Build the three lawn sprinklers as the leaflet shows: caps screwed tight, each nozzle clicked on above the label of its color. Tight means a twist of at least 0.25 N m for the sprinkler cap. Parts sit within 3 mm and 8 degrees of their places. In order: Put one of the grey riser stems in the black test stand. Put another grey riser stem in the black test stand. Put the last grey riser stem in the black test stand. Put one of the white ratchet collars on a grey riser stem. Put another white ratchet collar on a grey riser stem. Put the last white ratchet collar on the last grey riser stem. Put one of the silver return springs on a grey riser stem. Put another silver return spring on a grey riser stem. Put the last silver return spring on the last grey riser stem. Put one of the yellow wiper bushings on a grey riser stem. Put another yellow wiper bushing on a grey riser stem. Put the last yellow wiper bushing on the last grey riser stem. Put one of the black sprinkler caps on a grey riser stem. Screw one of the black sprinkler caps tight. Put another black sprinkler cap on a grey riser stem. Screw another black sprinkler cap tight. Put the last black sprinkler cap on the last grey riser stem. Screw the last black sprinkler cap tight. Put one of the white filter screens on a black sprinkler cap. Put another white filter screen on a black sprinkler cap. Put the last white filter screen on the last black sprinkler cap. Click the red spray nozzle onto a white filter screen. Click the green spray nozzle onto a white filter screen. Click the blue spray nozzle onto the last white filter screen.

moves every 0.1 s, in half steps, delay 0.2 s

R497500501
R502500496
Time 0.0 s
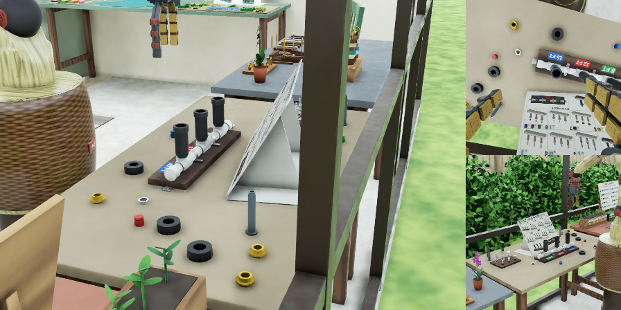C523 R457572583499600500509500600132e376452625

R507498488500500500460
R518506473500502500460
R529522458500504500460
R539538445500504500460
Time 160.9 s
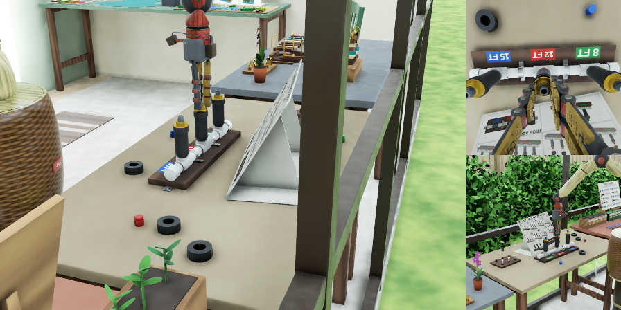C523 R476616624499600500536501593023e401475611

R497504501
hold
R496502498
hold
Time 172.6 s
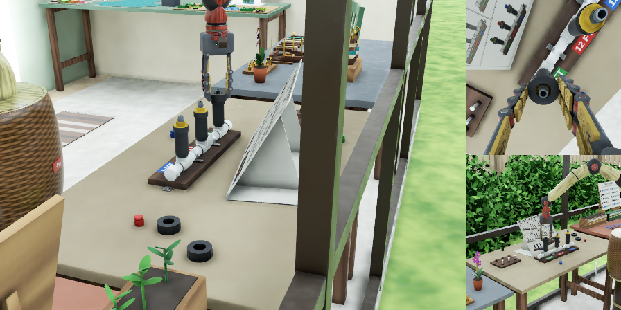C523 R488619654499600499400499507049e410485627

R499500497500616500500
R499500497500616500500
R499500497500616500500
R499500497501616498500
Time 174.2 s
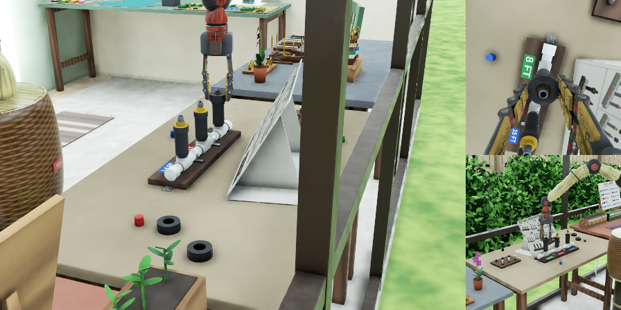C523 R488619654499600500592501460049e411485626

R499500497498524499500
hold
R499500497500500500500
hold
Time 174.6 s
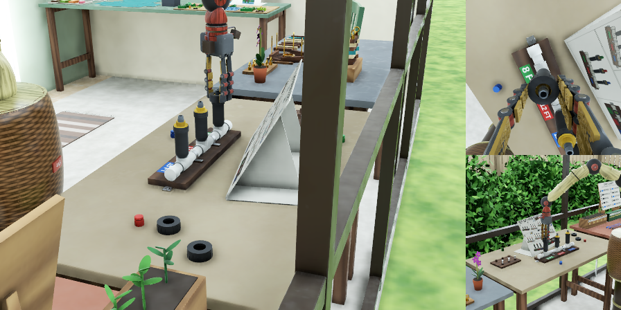C523 R488619654499600499575500434053e410485627

R496500498500492500500
R497500501500450500500
R497500501500408500500
R498500499500388500500
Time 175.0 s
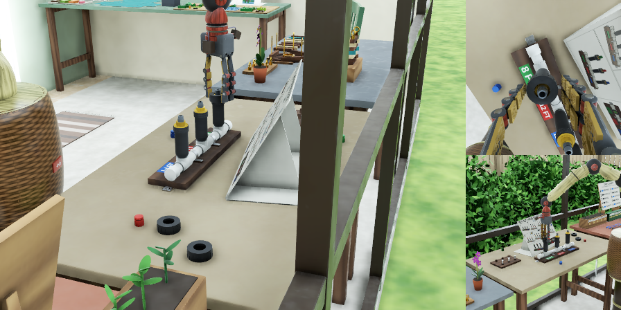C523 R488619654499600499579500439063e411485627

R499500497500384500500
R499500497500384500500
R496500498500384500500
R496500498500384500500
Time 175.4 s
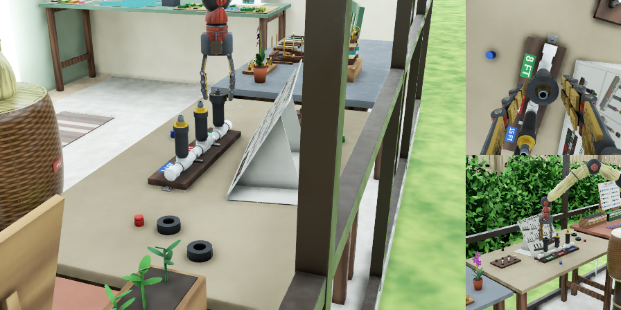C523 R488619654499600499598501517063e411485627

R499500497500384500500
R499500497500384500500
R499500497500384500500
R498500499500384500500
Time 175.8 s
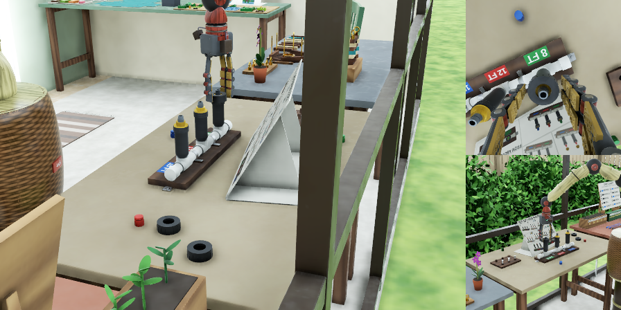C523 R488619654500600499550501586063e410485627

R498500499500384500500
R498500499500384500500
R497500497500384500500
R497500497500384500500
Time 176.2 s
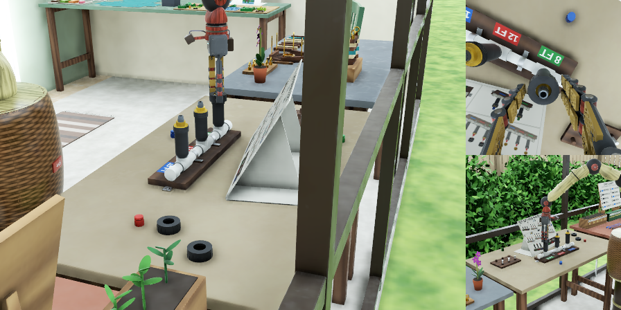C523 R488619654500600499466500594063e410485627

R498500499500384500500
R498500499500384500500
R498500499500384500500
R498500499500384500500
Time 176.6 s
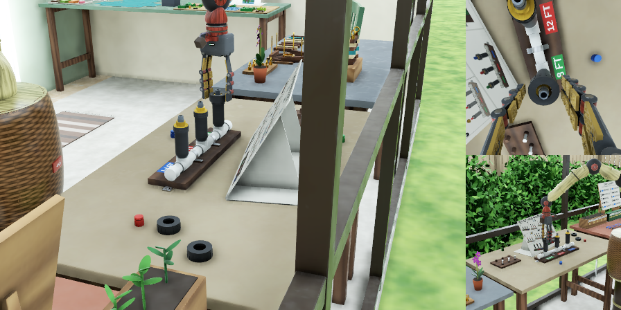C523 R488619654499600500406499535063e411485627

R498500499500384500500
R496500498500384500500
R497500497501392498479
R497500497501432498500
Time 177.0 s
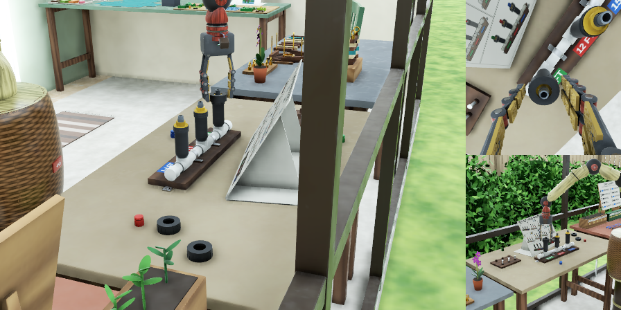C523 R488619654499600499419499441063e411485627

hold
R498500499
hold
R498500499500500500500
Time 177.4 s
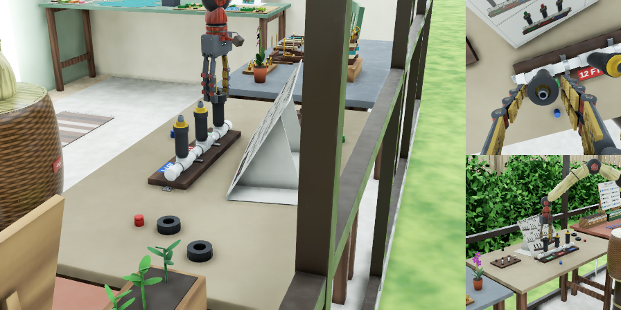C523 R488619654500600499440499420056e410485626

hold
hold
hold
R498500499500500500490
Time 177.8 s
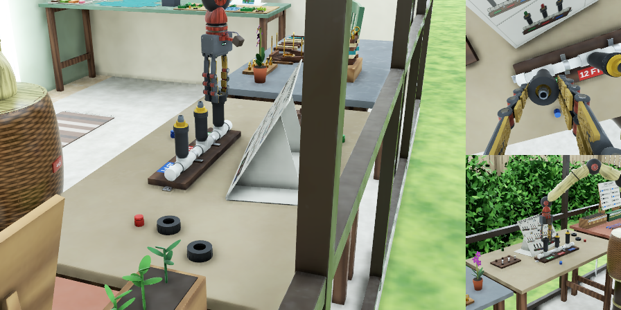C523 R488619654500600499440499420049e410485627

hold
hold
hold
hold
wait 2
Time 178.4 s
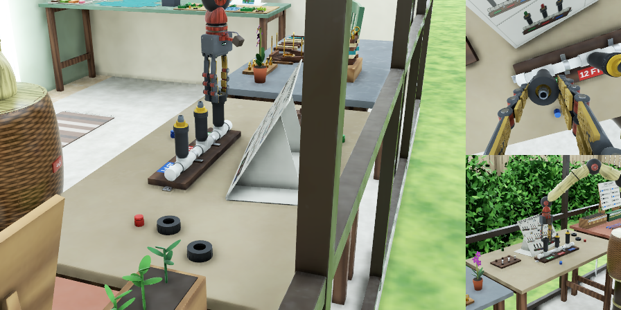C523 R488619654500600499440499420049e410485627

R498502499500548500500
R498502499500596500500
R498502499500616500500
R498502499500618500500
R498502499500618500500
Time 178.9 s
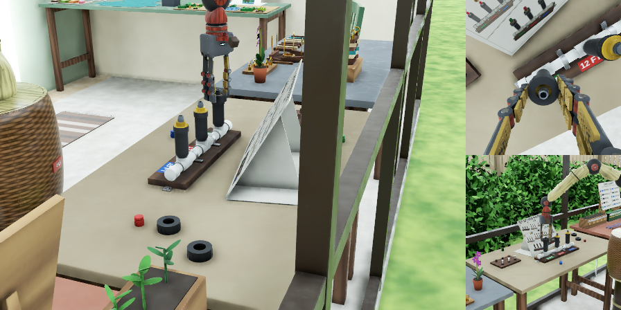C523 R488619654499600499407499464049e411485627

R498502499500618500500
R499502497500618500500
R499502497500616500500
R499502497501616498500
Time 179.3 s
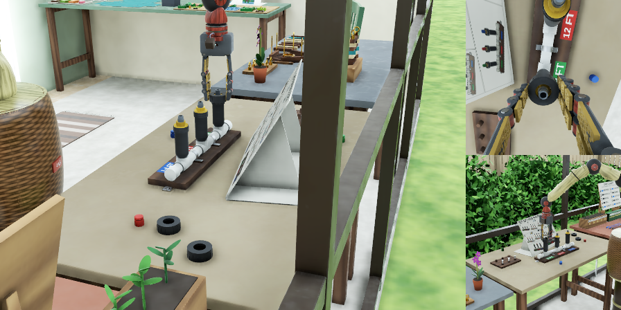C523 R488619654499600499408500539049e411485627

R499502497501618498500
R501502498500618500500
R501502498501616498500
R499502497501616498500
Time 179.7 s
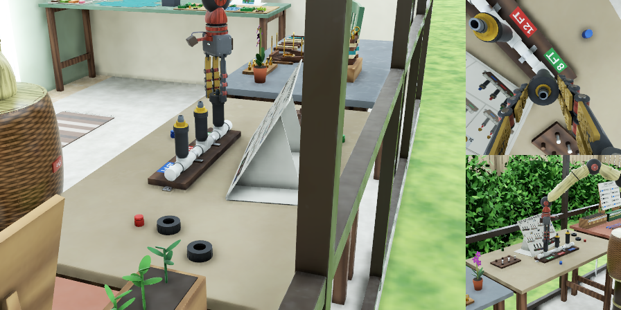C523 R488620654499600499470500595049e411486627

R499502497500618500500
R499502497501618498500
R499502497501616498500
R499502497500616500500
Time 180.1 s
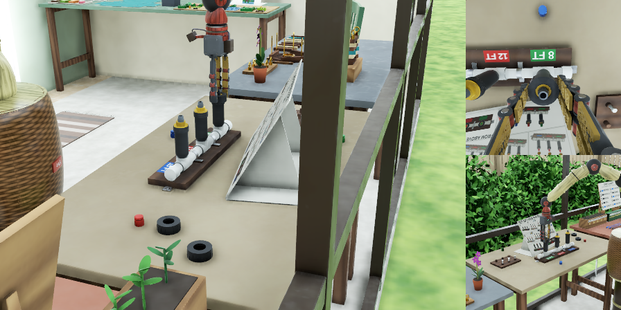C523 R488620654499600499554501584049e411485627

R499502497500616500500
R499502497498616499500
R499502497498616499500
R499502497500616500500
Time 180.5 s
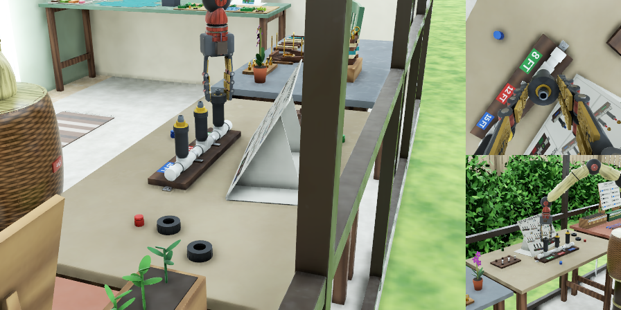C523 R488620654499600500599501513049e411486627

R499502497500608500514
R497502497498568499500
R497502497500526500500
R497502497500504500500
